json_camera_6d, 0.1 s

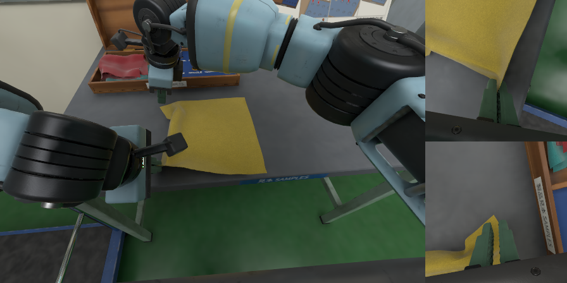R -136 -121 481, -25 44 86, -7 -89 44, 9. L -120 52 373, 8 18 98, 6 98 -18, 2. Base. Head -4 53. Camera 354, 0 -60 -80
{"right": {"position": [-0.136, -0.121, 0.481], "rotation": [-0.967, -0.053, -0.251, -0.066, -0.895, 0.442], "gripper": 0.009}, "left": {"position": [-0.120, 0.052, 0.373], "rotation": [0.995, -0.069, -0.066, 0.056, 0.981, -0.183], "gripper": 0.002}, "base": [0.000, 0.000, 0.000], "head": [-0.069, 0.926]}

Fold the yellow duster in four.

{"right": {"position": [-0.141, -0.116, 0.493], "rotation": [-0.966, -0.053, -0.252, -0.066, -0.895, 0.441], "gripper": 0.010}, "left": {"position": [-0.120, 0.052, 0.373], "rotation": [0.996, -0.068, -0.065, 0.055, 0.981, -0.183], "gripper": 0.000}, "base": [0.000, 0.000, 0.000], "head": [-0.069, 0.926]}
